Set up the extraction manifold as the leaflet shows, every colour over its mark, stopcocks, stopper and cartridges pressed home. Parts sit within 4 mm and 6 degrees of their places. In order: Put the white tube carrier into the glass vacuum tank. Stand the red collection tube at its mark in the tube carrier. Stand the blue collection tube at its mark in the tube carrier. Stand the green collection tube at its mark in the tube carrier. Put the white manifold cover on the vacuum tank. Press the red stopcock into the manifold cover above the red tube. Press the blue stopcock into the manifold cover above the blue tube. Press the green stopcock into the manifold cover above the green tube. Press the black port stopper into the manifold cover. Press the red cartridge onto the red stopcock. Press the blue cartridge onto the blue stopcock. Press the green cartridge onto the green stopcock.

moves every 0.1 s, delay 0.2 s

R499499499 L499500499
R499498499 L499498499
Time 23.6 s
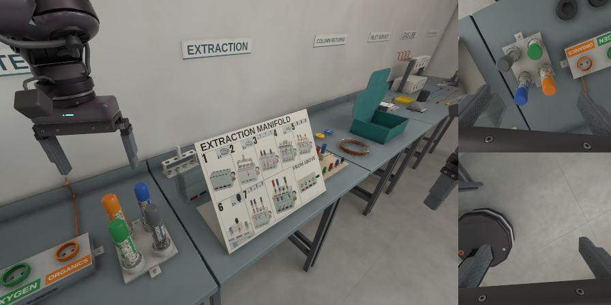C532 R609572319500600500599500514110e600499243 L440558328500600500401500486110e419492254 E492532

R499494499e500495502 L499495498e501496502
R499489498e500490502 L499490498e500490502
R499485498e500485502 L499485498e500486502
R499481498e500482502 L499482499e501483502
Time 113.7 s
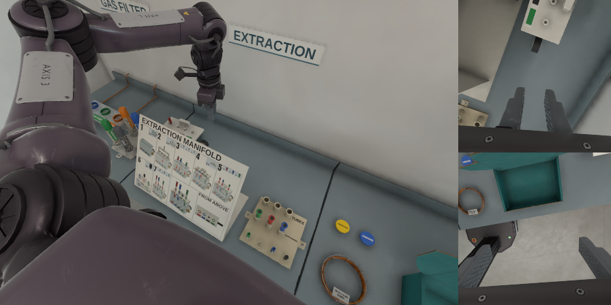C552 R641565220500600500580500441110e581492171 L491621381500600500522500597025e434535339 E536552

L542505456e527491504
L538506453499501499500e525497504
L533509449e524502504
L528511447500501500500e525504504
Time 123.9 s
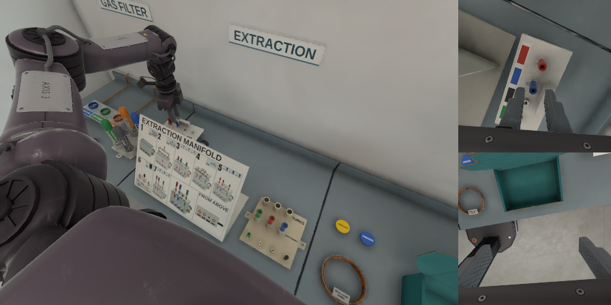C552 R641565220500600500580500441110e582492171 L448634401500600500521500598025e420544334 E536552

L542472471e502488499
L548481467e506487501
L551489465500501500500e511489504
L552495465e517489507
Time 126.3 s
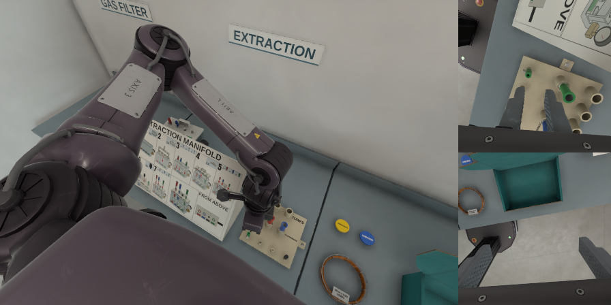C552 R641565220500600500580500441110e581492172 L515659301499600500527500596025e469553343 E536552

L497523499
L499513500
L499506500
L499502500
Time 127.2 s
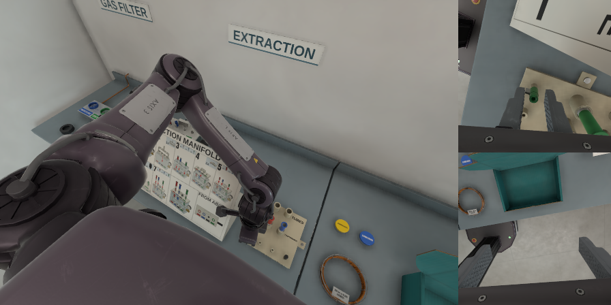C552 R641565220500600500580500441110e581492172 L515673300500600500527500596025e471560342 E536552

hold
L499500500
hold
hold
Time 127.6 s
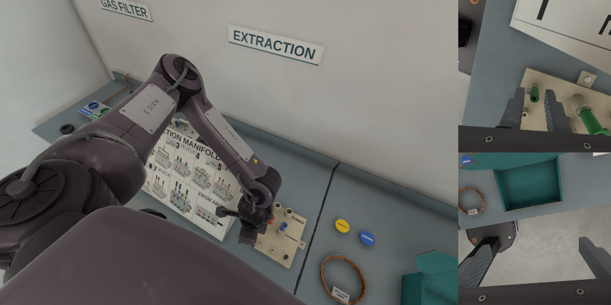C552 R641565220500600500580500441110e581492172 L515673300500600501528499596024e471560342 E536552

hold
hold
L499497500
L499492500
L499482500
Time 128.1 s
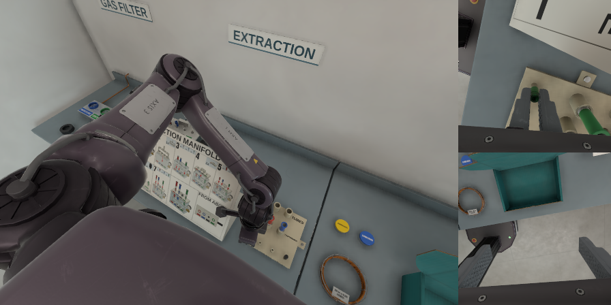C552 R641565220500600500580500441110e581492172 L515673300500600501528499596010e471560342 E536552

L499470501
Re502500502 L501457505500499500500e491471503
L506448512e488465502
L512447521e488465500
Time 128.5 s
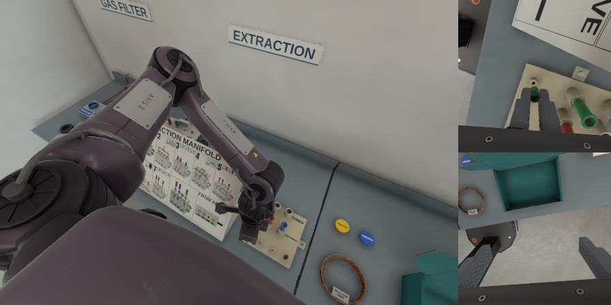C552 R641565220500600500580500441110e581492172 L515662301501600501528499596010e468552343 E536552

L518452530e490469498
L523461538499499500500e493477497
L525470545e498483497
L514480549500499500500
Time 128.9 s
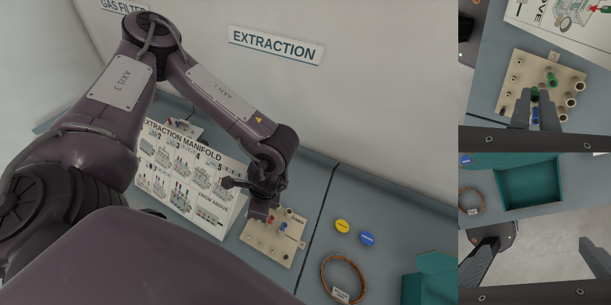C552 R641565220500600500580500441110e581492172 L522640312501600500527499596010e463538343 E536552

L501487551
L483492553501499500500
L469496553e471497499
L461499550500499500500
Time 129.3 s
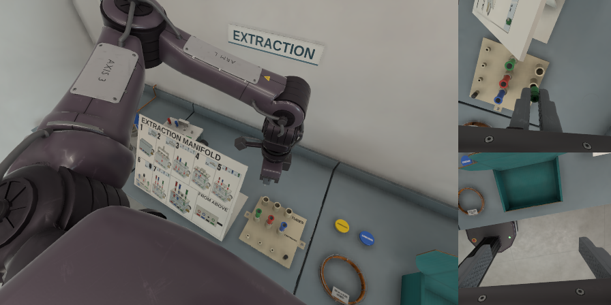C552 R640566220500600500580500441110e581492172 L527632334500600500526500597010e456535343 E536552

L457501546
L454503544501499500500
L453504542501499500500e470503494
L452505540e475503494
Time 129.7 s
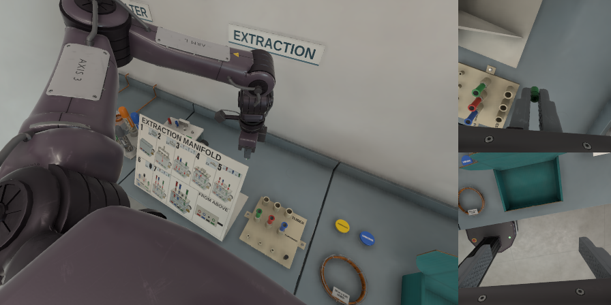C552 R641565220500600500580500441110e581492171 L510632356501600500524500597010e440536341 E536552

L451505539500499500500e478505494
L449506537e481506494
L450506536501499501500e483510495
L452506534501499501500e486512496
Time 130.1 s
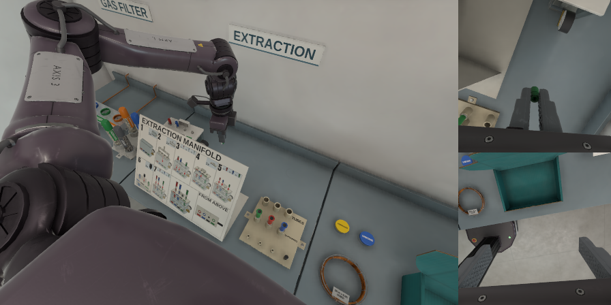C552 R641566220500600500580500441110e581492171 L489635375501600499523501597010e428538338 E536552

L455506530e493508498
L465504524
L476502517
L486501508
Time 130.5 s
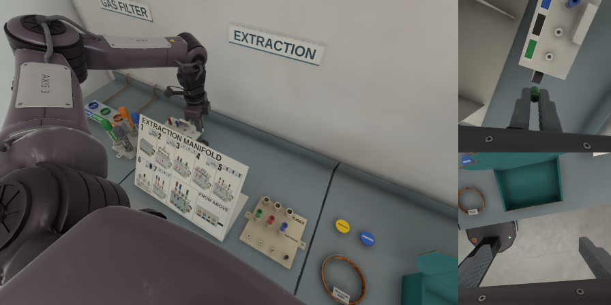C552 R641565220500600500580500441110e582492171 L469638389500600500522500598010e424542336 E536552

L493500503e500507501
Le500507501
L499499498500499500500
hold
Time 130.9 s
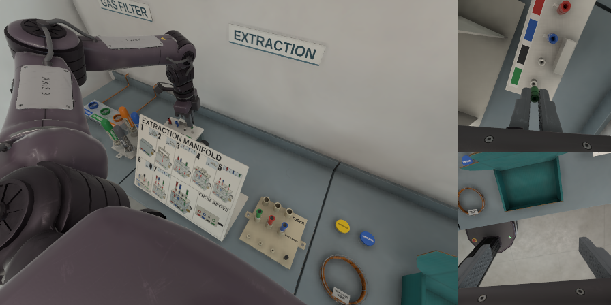C552 R641565220500600500580500441110e582492171 L463638393500600500522500598010e423544336 E536552

L500499499
hold
L500502499
L499504498500499500500
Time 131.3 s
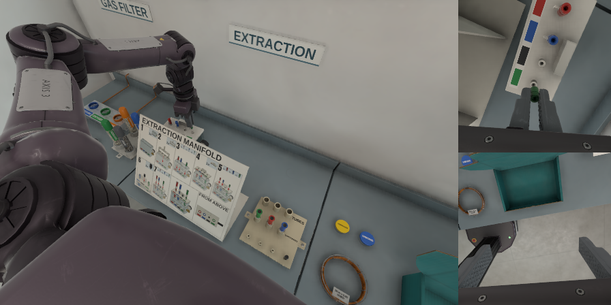C552 R641566220500600500580500441110e582492171 L463639393500600500521500598010e423544336 E536552

L499505498
L499506499
L499508499
L499509498
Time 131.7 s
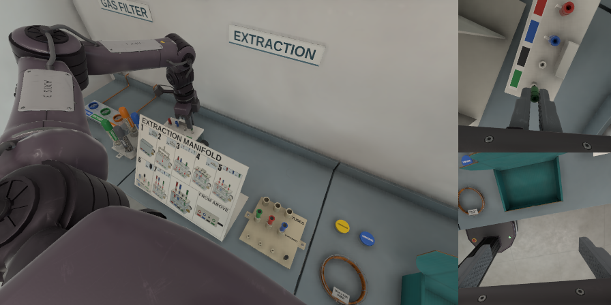C552 R641566220500600500580500441110e582492171 L463641393500600500520500598010e423545336 E536552

L499511498
L498515498
L497519498
L496521498
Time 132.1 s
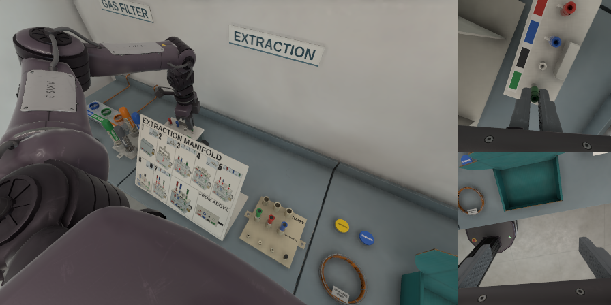C551 R641566221500600500580500441110e582493173 L463642395500600501520499598010e424546338 E536552

L496522498
L495522498
hold
hold
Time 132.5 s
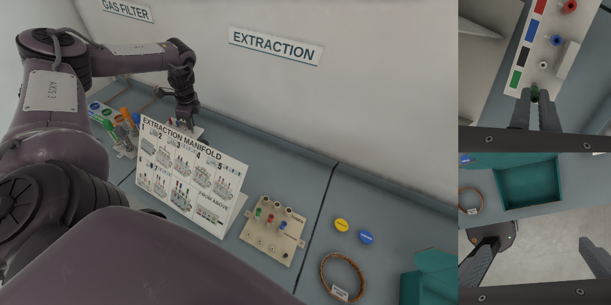C551 R641566221500600500580501441110e582493175 L463642396500600502520498598010e424546340 E536552

L496517498498500500500
L497511499
L498504499
L499497499
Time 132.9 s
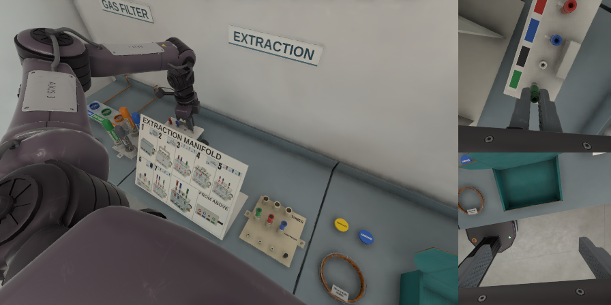C551 R641566221500600500580500441110e582492174 L463642395500600501520499598010e424546338 E536552

L499492499
L499488498
L499490497
hold
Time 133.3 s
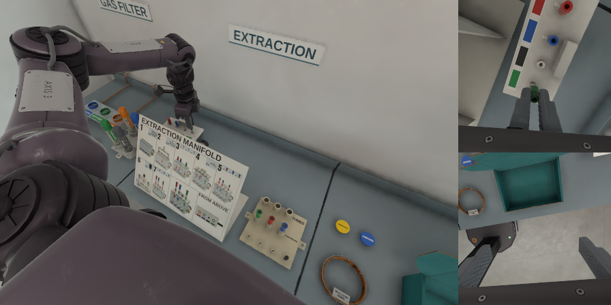C552 R641565220500600500580500441110e582492171 L463639393500600500520500598010e422545335 E536552

L500499498
hold
hold
hold
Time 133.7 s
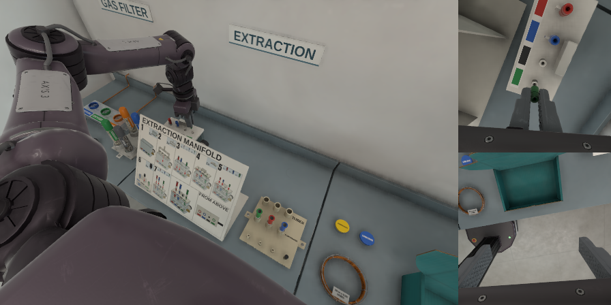C552 R641565220500600500580500441110e582492172 L463638393500600500520500598010e422545336 E536552

hold
L500499497
hold
hold
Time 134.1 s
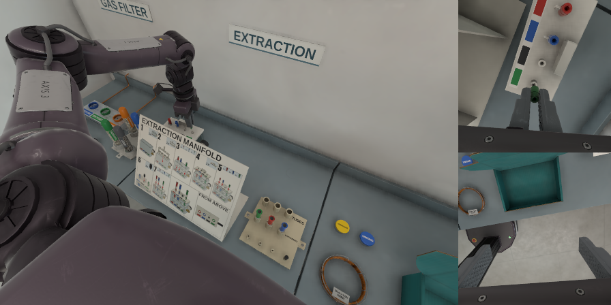C552 R641565220500600500580500441110e582492171 L463639393500600500520500598010e422545336 E536552

L500500499
hold
L499501499
L498503499
L498505499
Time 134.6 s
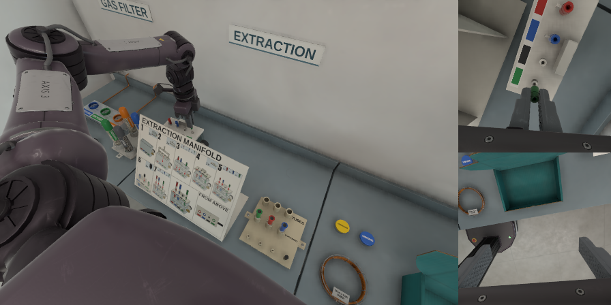C552 R641566220500600500580500441110e582492171 L463639393500600500520500598010e422545336 E536552

L499507499
L500508499
L500508499
L499510498
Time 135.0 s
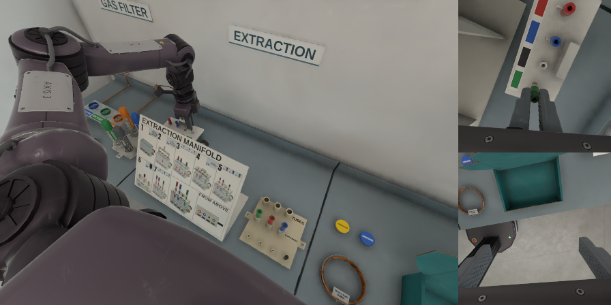C552 R641565220500600500580500441110e582492171 L463642393500600500520500598010e423546336 E536552

L498514498
L497518498
L497521498
L496523498
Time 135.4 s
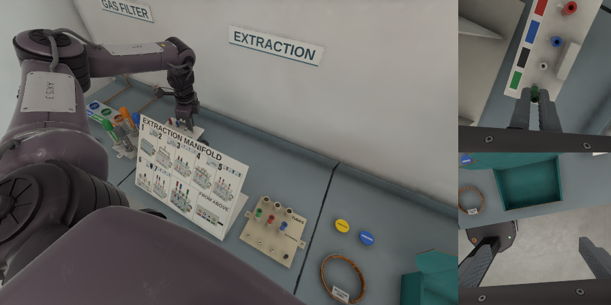C551 R641566221500600500580500441110e582492174 L463642395500600502520498598010e423547338 E536552

hold
hold
L497518498
L498513498
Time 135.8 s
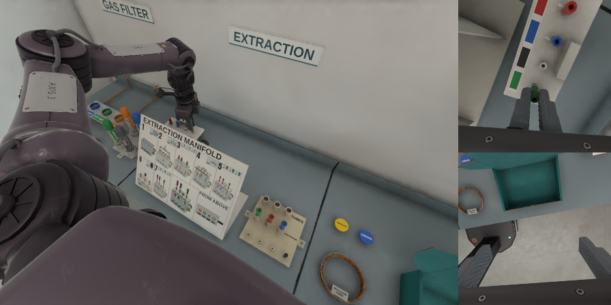C551 R641566221500600500580501441110e582493175 L463642396500600502520498598010e424547339 E536552

L499506499
L500499499
L500493499
L500488498
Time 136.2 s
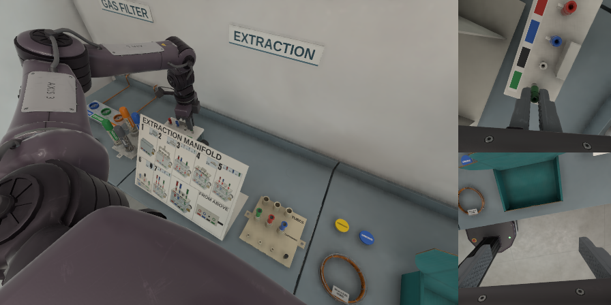C552 R641566221500600500580500441110e582492173 L463642394500600500520500598010e424546337 E536552

hold
hold
L499498498
hold
